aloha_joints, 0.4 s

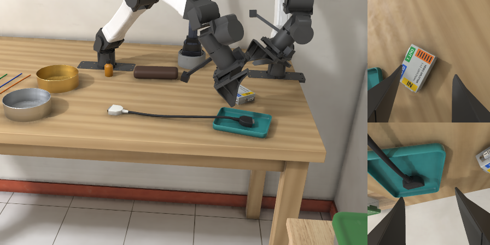R joints 47 45 58 47 68 -31, 401 130 70, 4 60 -80, -100 10 2, 75. L joints -4 -23 137 66 57 45, 204 190 106, 5 -55 -83, -74 54 -40, 75. Camera 1566 48 626, -87 -4 -49, -6 100 3
[-0.067, -0.404, 2.384, 1.149, 0.987, 0.780, 1.00, 0.820, 0.781, 1.016, 0.813, 1.181, -0.540, 1.00]

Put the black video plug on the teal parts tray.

[-0.067, -0.404, 2.384, 1.149, 0.987, 0.780, 1.00, 0.820, 0.781, 0.974, 0.819, 1.181, -0.540, 1.00]
